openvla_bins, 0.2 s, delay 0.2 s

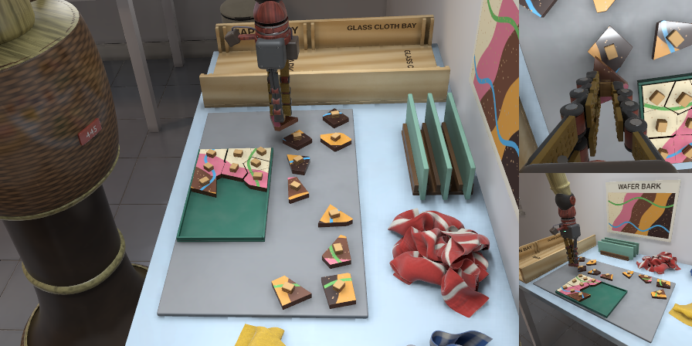R 42 -130 1226, 10 76 64, -18 64 -74, 13. Camera 768, -9 -77 -64

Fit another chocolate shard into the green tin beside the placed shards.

115 140 115 134 180 171 21
